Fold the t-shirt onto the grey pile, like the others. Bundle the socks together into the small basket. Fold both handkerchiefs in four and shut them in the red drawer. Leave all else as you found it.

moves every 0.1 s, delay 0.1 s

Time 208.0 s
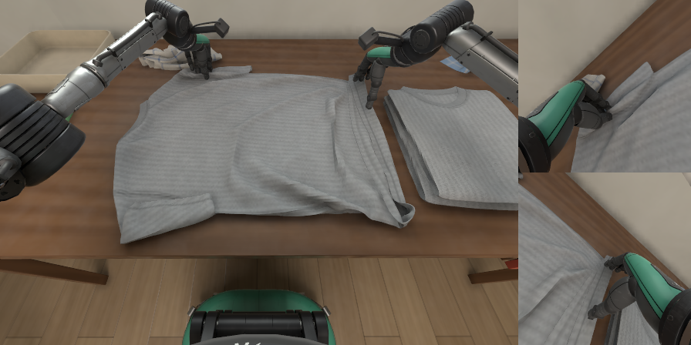C558 R568590371500600500498500600096t515490623i521602625m504604625r487604622l472603603e608551271 L461595397500600504493504400000t515462625i522448626m503449625r488453622l472451609e428548292 E500545

L499503500i497527486
Lt506455474m500513493
hold
hold
L500504500
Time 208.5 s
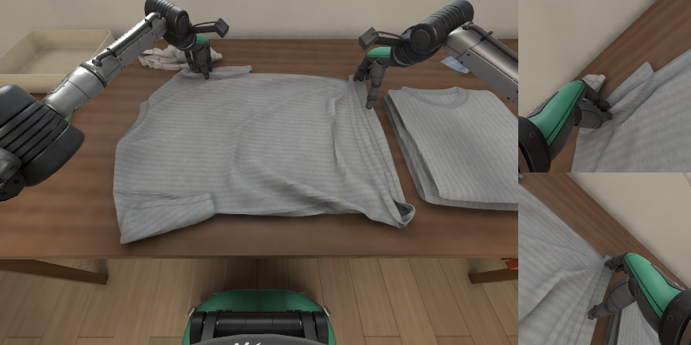C558 R568590371500600500498500600096t515490623i521602625m504604625r487604622l472603603e608551271 L461595397500600504493504400000t515462625i521447626m508448626r488453622l472451609e427548292 E500545

hold
hold
hold
hold
L500503500
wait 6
L500504500
hold
hold
hold
R500502501
R500503500
R500504500
R500503501
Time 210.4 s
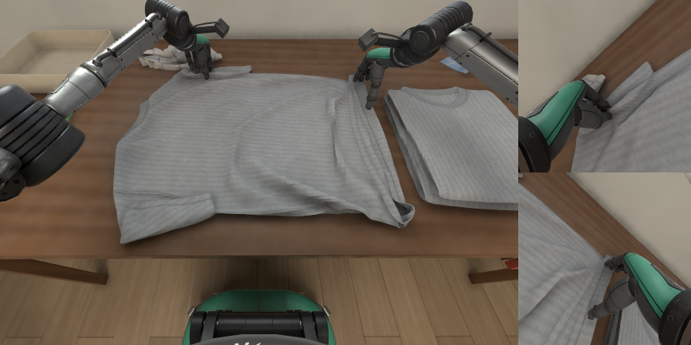C558 R568591371500600500498500600096t515490623i521602625m504604625r487604622l472603603e608551271 L461595397500600504493504400000t515462625i521447626m508448626r488453622l472451609e427548292 E500545

R500503501
R499503500
R500504500
R500504501
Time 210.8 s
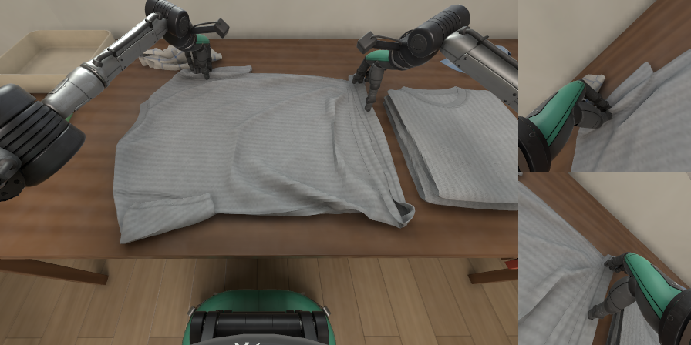C558 R568592371500600500498500600096t515490623i521602625m504604625r487604622l472603603e608551271 L461595397500600504493504400000t515462625i521447626m508448626r488453622l472451609e427548292 E500545

R500504501
R499503500
R500503500
R500503501
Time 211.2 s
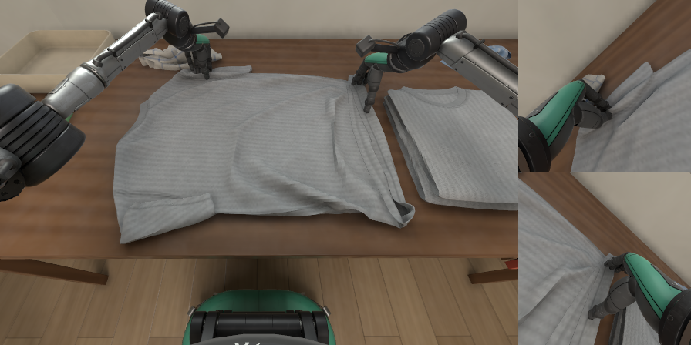C558 R568594371500600500498500600096t515490623i521602625m504604625r487604622l472603603e608552271 L461595397500600504493504400000t515462625i521447626m508448626r488453622l472451609e428548292 E500545

R500504501
R500504500
R500503500
R500503501
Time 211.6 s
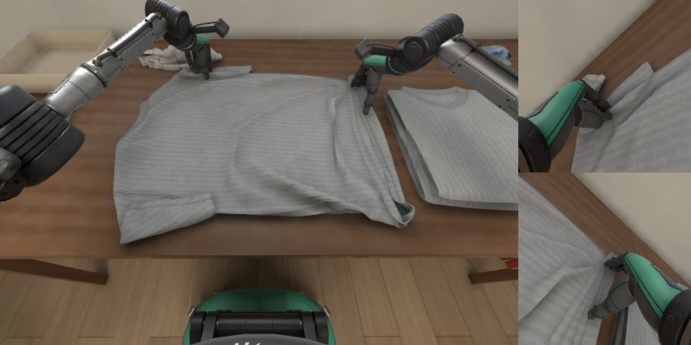C558 R568595371500600500498500600096t515490623i521603625m504604625r487604622l472603603e607552271 L461595397500600504493504400000t515462625i521447626m508448626r488453622l472451609e428548292 E500545

R500504501m500499500
R500500501 L500500501
R500500500
hold
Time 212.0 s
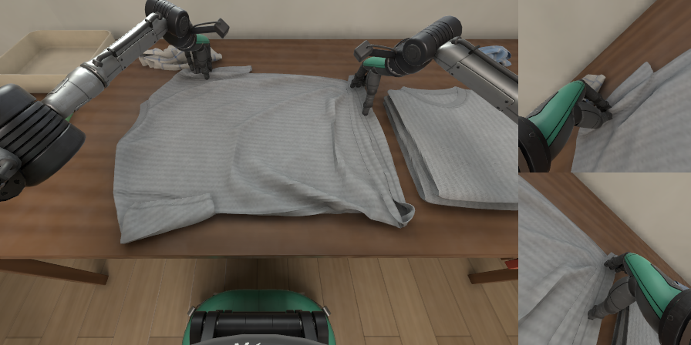C558 R568595371500600501498499600096t515490623i521602625m504604625r487604622l472603603e607552271 L461595397500600504493504400000t515462625i521447626m508448626r488453622l472451609e428548292 E500545

Ri500502499 L500501500
R500500500
hold
Ri500504499
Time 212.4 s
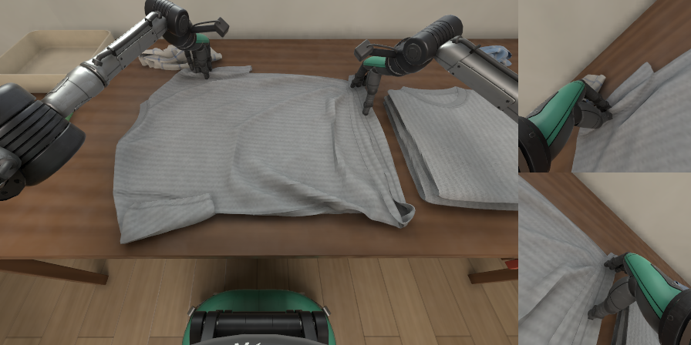C558 R568595371500600501498499600096t515490623i521601626m504604625r487604622l472603603e607552271 L461595397500600504493504400000t515462625i521447626m508448626r488453622l472451609e428548292 E500545

hold
L499497499
Ri500503499 L498491498
Ri500501500 L497485497
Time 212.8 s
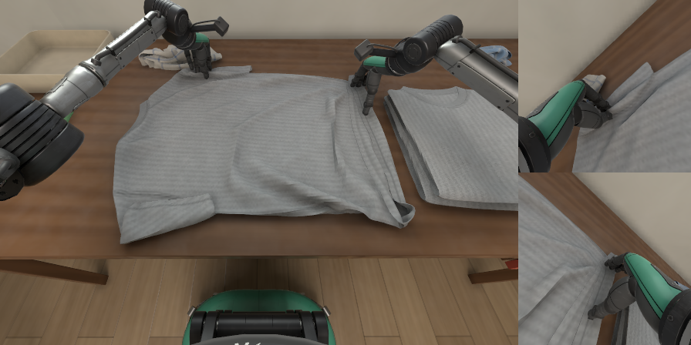C558 R568595371500600500498500600096t515490623i521604625m504604625r487604622l472603603e607552271 L461594397500600504493504400000t515462625i521447626m508448626r488453622l472451609e427548292 E500545

Ri500499500 L496483497
L497487497
hold
hold
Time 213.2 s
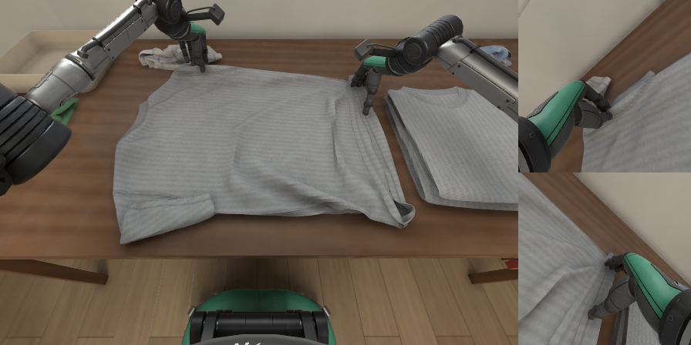C558 R568595371500600500498500600096t515490623i521604625m504604625r487604622l472603603e607552271 L459589396500600504493504400000t515462625i521447626m508448626r488453622l472451609e424547292 E500545

hold
Rm499500501
L499500500
L497500499
L495500499
L494500499501499500500
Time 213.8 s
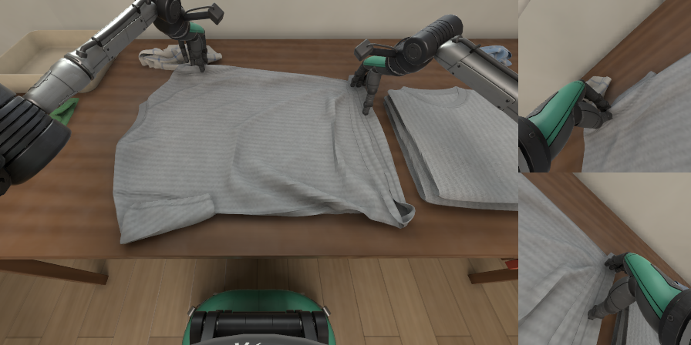C558 R568595371500600501498499600096t515490623i521604625m504604626r487604622l472603603e607552271 L459589396500600504493504400000t515462625i521447626m508448626r488453622l472451609e424547291 E500545

L494499499
L494499499
Rm500501499 L494499499
L495500499
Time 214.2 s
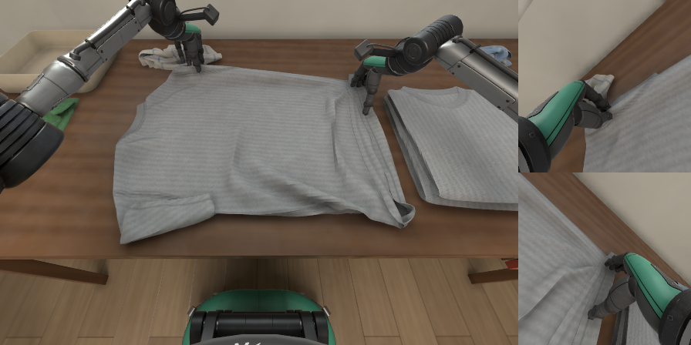C558 R568595371500600501498499600096t515490623i521604625m504604626r487604622l472603603e607552271 L456588395500600505494505400000t515462625i521447626m508448626r488453622l472451609e422547291 E500545

L494500499500499500500
L494500499
L494499499
Rm500499500 L494499499
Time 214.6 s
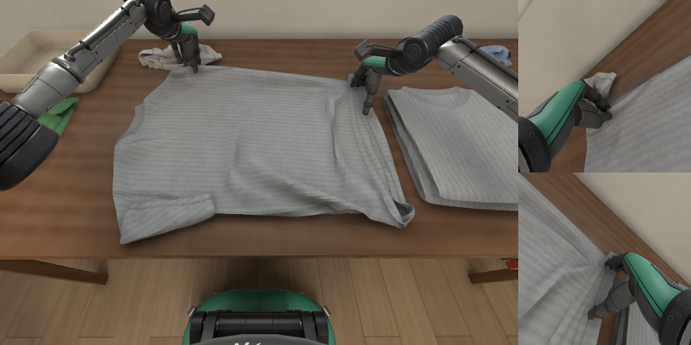C558 R568595371500600500498500600096t515490623i521604625m504605625r487604622l472603603e607552271 L454589395500600505494505400000t515462625i521447626m508448626r488453622l472451609e420548290 E500545

L494500499
L494500499501499500500
L494500499
Rm500499501 L494500499
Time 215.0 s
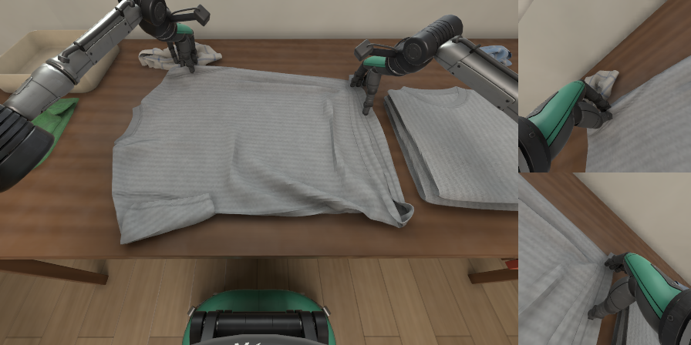C558 R568595371500600500498500600096t515490623i521604625m504604625r487604622l472603603e607552271 L452588395500600505495505400000t515462625i521447626m508448626r488453622l472451609e418548289 E500545

Ri500499500 L494500499
L494499499
Ri500499500 L494499499
Ri499498500m499500500 L495500499500499500500
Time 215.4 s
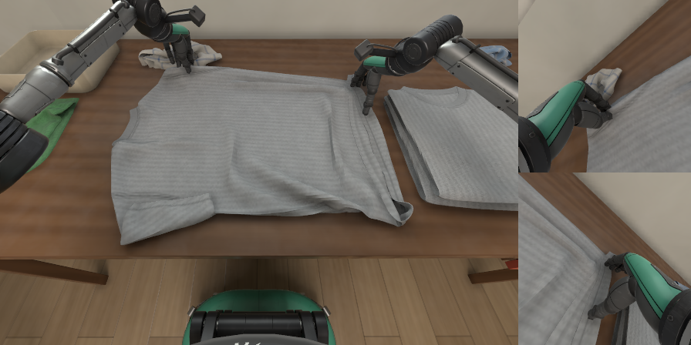C558 R568595371500600500498500600096t515490623i521603625m505603626r487604622l472603603e607552271 L449588394500600506495506400000t515462625i521447626m508448626r488453622l472451609e417548288 E500545

Ri499496501 L495500499
Ri500499501 L494499499
Ri500502501 L494499499
L494499499501499500500
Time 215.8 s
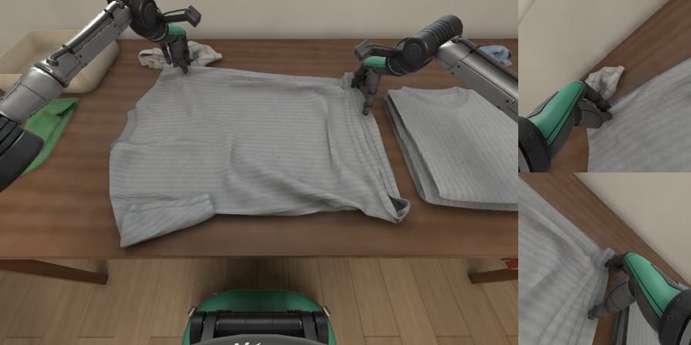C558 R568596371500600500498500600096t515490623i521601625m504603626r487604622l472603603e607552271 L447588394500600506496506400000t515462625i521447626m508448626r488453622l472451609e415548288 E500545

Ri500501500 L495499499
L495499499
L495499499
L494500499
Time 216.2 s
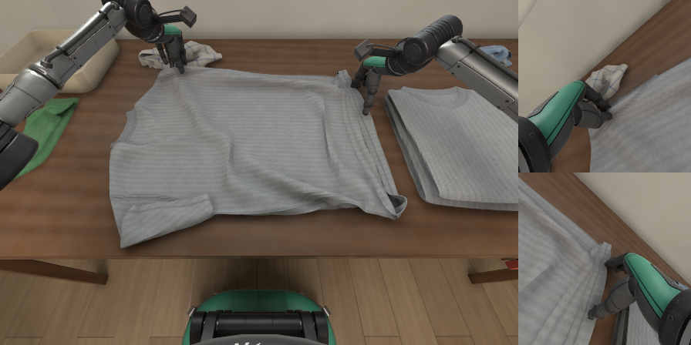C558 R568595371500600500498500600096t515490623i521603625m504603626r487604622l472603603e607552271 L445588394500600506497506400000t515462625i521447626m508448626r488453622l472451609e414549287 E500545

L494500499
L494499499500499500500
L496499499
hold
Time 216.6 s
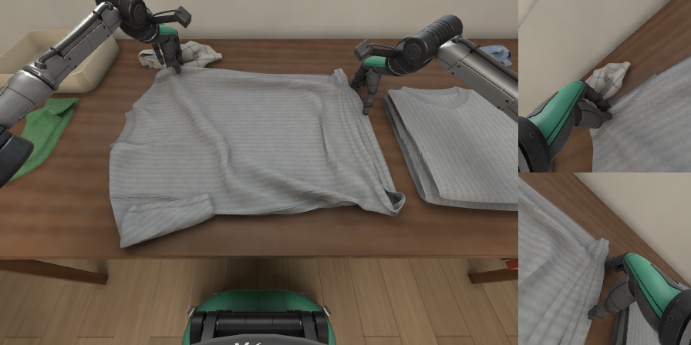C558 R568595371500600500498500600096t515490623i521603625m504603626r487604622l472603603e607552271 L442588393500600507498507400000t515462625i521447626m508448626r488453622l472451609e412549286 E500545

hold
hold
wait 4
R501491499
R502482499
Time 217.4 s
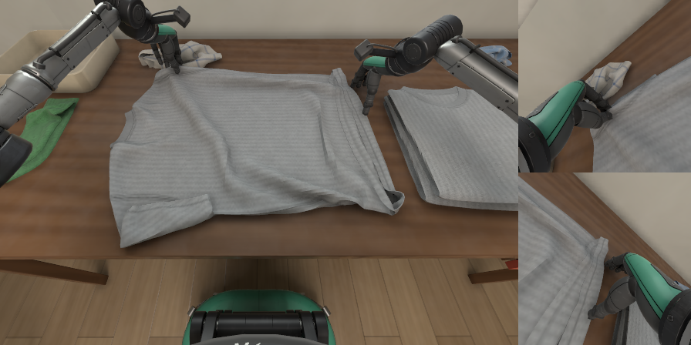C558 R568595371500600500498500600096t515490623i521603625m504603626r487604622l472603603e607552271 L442588393500600506498506400000t515462625i521447626m508448626r488453622l472451609e412549286 E500545

R502476499
R500478499
R493486501
R484495502
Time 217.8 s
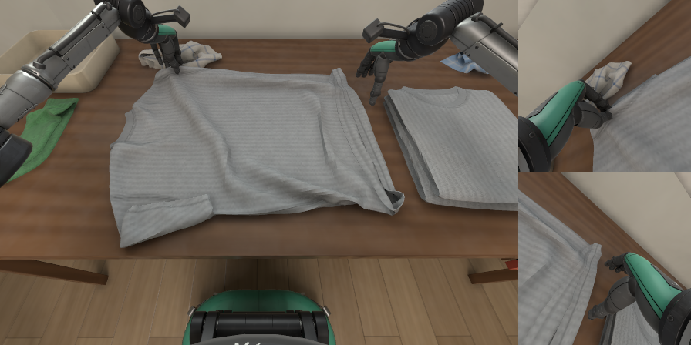C558 R568586371500600500498500600096t515490623i521603625m504603626r487604622l472603603e608550271 L442588393500600506498506400000t515462625i521447626m508448626r488453622l472451609e412549286 E500545

R472499503
R464499505
R459500506
R458500505
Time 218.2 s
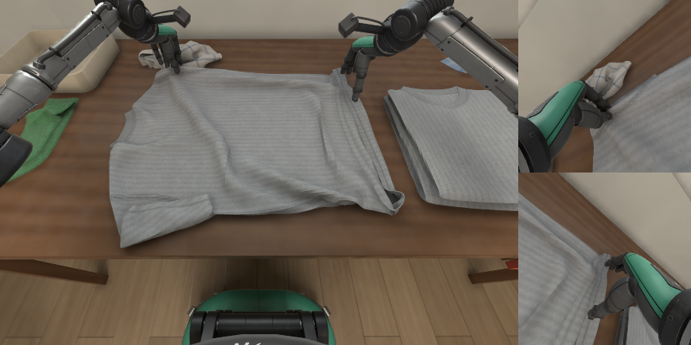C558 R556586373500600500498500600096t515490623i521603625m504603626r487604622l472603603e603551276 L442588393500600506498506400000t515462625i521447626m508448626r488453622l472451609e412549286 E500545

R463500504e481499515
R471500503
R482507502
R489516500
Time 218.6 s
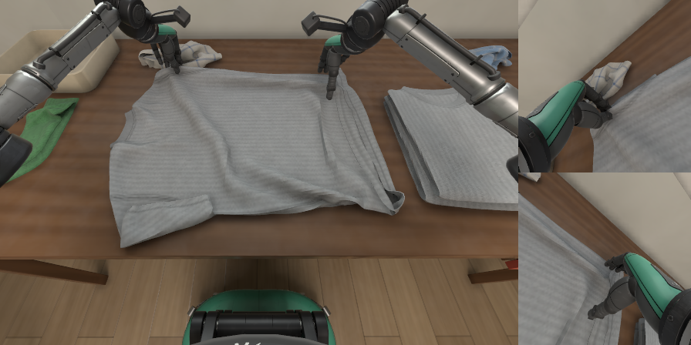C558 R541586374500600500498500600096t515490623i521603625m504603626r487604622l472603603e594551283 L442588393500600506498506400000t515462625i521447626m508448626r488453622l472451609e412549286 E500545

R495520500
R498519500
R500511500
R500504499
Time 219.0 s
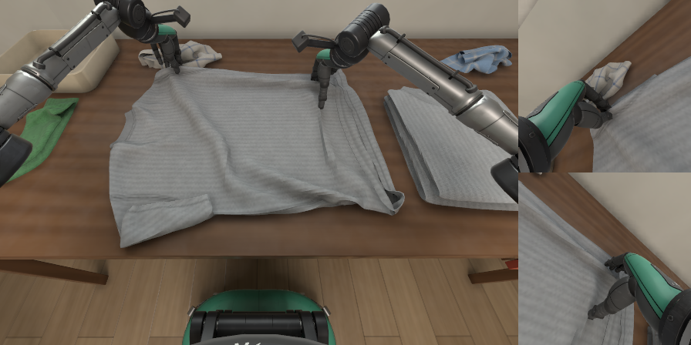C558 R539594374500600500498500600096t515490623i521603625m504603626r487604622l472603603e592554283 L442588393500600506498506400000t515462625i521447626m508448626r488453622l472451609e412549286 E500545

hold
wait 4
R500500500
R500501500
hold
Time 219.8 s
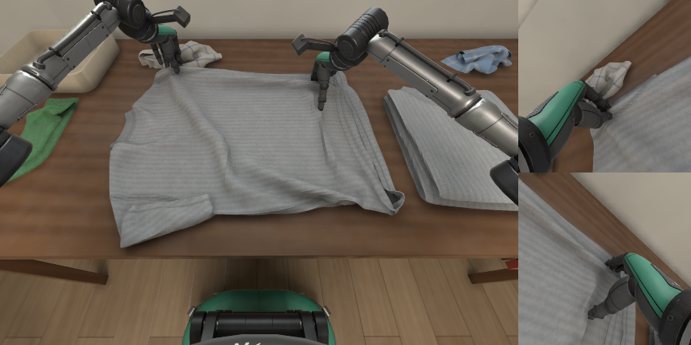C558 R539595374500600500498500600096t515490623i521603625m504603626r487604622l472603603e592555282 L442588393500600506498506400000t515462625i521447626m508448626r488453622l472451609e412549286 E500545

hold
R500500499
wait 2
R500500500
hold
R501500500
R504500500
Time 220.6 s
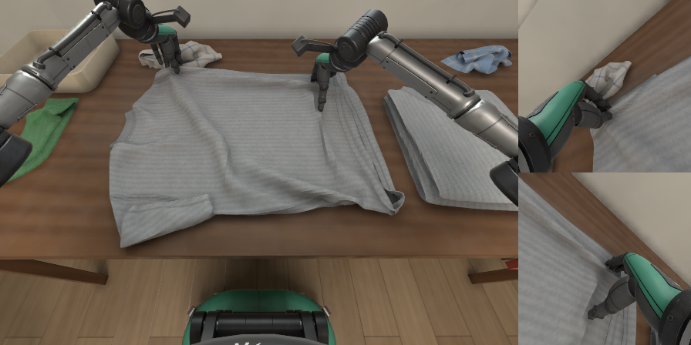C558 R539595374500600500498500600096t515490623i521603625m504603626r487604622l472603603e592555282 L442588393500600506498506400000t515462625i521447626m508448626r488453622l472451609e412549286 E500545

R507500500
R509500500
R509500499
R509501499
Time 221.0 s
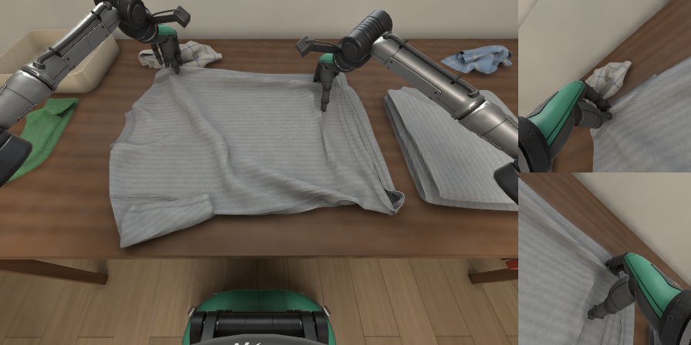C558 R542595374500600500498500600096t515490623i521603625m504603626r487604622l472603603e593555281 L442588393500600506498506400000t515462625i521447626m508448626r488453622l472451609e412549286 E500545

R510501500
R510501500
R509501500m500501500
R509502500
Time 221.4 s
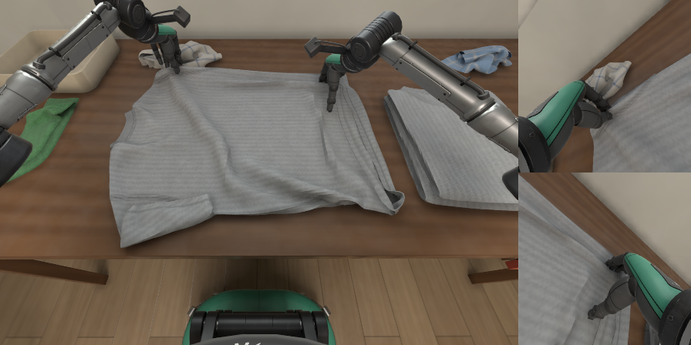C558 R546596374500600500498500600096t515490623i521603625m504603626r487604622l472603603e596555280 L442588393500600506498506400000t515462625i521447626m508448626r488453622l472451609e412549286 E500545

R510502500m500501500
R510501499
R510501499
R510501500m499499500
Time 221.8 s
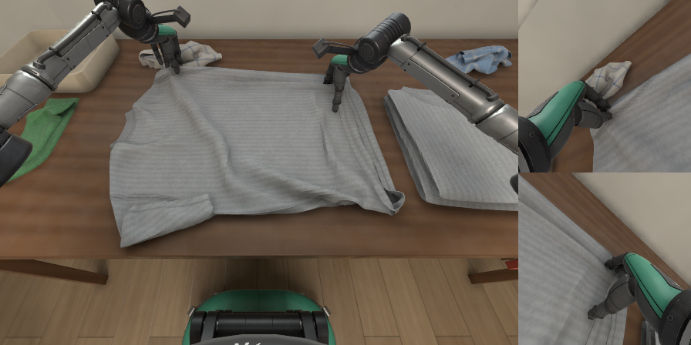C558 R550596375500600501498499600096t515490623i521603625m505605625r487604621l472603603e598555279 L442588393500600506498506400000t515462625i521447626m508448626r488453622l472451609e412549286 E500545

R510501500
R511501500
R511501500m499499500
R510501500
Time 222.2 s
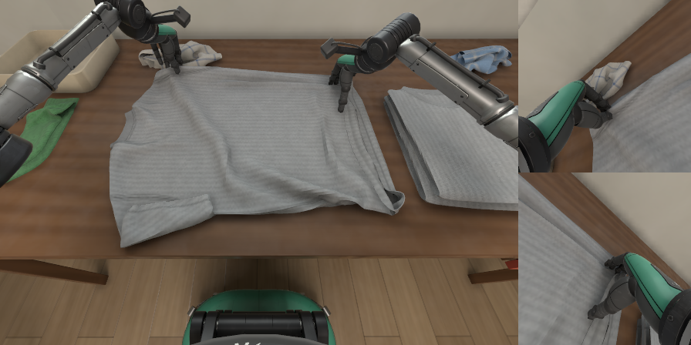C558 R554596375500600501498499600096t515490623i521603625m505604625r487604621l472603603e599555277 L442588393500600506498506400000t515462625i521447626m508448626r488453622l472451609e412549286 E500545

R510501500m499498500
R510501500
R511501499t500501499
R511501499t500502500m498499500
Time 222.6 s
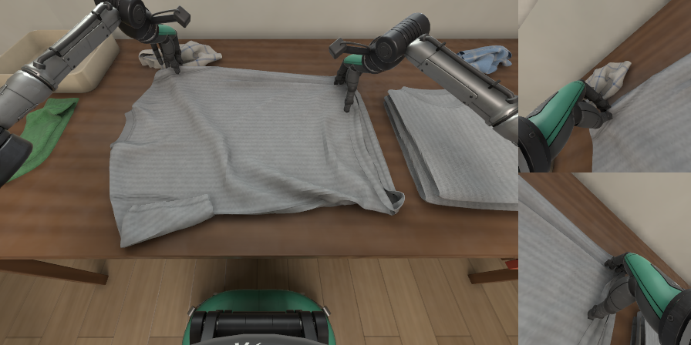C558 R557596375500600501498499600096t515490623i521603625m505604625r487604622l472603603e601554276 L442588393500600506498506400000t515462625i521447626m508448626r488453622l472451609e412549286 E500545

R511501500t500504501
R511501500i500501500
R511501500
R510501500m498498501
